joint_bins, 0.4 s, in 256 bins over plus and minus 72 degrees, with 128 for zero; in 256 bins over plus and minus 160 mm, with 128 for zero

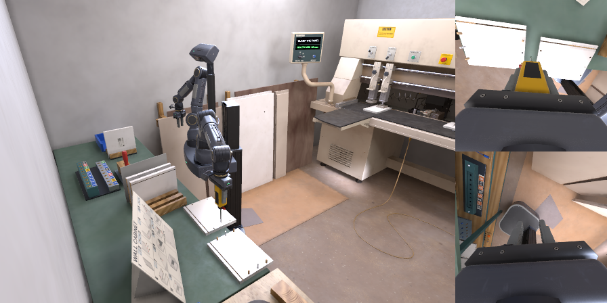R joints 24 -17 -35 132 -26 47 1, 151 -417 157, 0 0 -100, -71 -71 0, 34. L joints 74 28 -18 51 9 83 -68, 133 767 220, 2 -3 -100, 34 -94 3, 42. Torso joints 577. Base. Camera 397 1768 946, -26 -86 -43, -96 29 -1

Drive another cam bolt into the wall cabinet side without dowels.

128 128 128 128 128 128 128 79 110 106 127 152 120 130 150 74 128 128 128 128
